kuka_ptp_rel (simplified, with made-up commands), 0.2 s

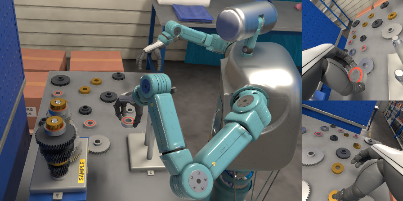R joints 26 67 -4 122 80 -68 32, 471 -282 133, -7 42 -91, 98 17 0, 75, tips 15 2 125, 21 92 126, 4 92 125. L joints 65 53 -23 124 77 -95 17, 474 240 213, 1 0 -100, -82 58 -1, 41, tips 15 -19 124, 22 -75 125, 4 -75 125. Torso joints 221. Base. Camera 349 1076 879, 6 -82 -57, -99 -14 10

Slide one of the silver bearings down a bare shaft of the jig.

R: GRIP(75.4)
L: PTP_REL {A1 2.66, A2 -0.27, A3 1.63, A4 1.65, A5 7.71, A6 -2.52, A7 -2.99}
L: GRIP(26.4)
